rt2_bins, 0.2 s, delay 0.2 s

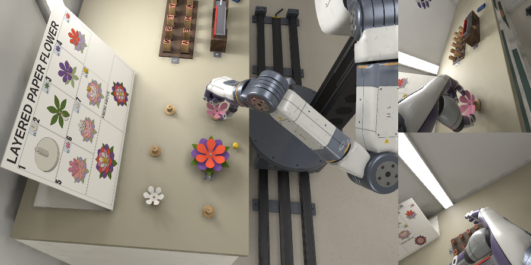R 457 0 260, 37 70 -61, 77 -59 -22, 96, tips 15 -12 123, 21 106 124, 4 106 125, -13 107 122, -28 104 102. L 399 327 43, 26 14 -96, -54 84 -2, 30, tips 15 -16 124, 15 -78 126, 6 -44 73, -10 -40 65, -21 -39 58. Camera 446 832 856, 0 -46 -89, -100 -7 4

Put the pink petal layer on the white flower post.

0 128 128 128 128 128 128 0 128 128 128 128 128 128 128 128 128 128 128 128 128 128 128 128 128 134 128 128 128 181 128 128 128 128 128 128 128 128 128 128 128 128 128 128 128
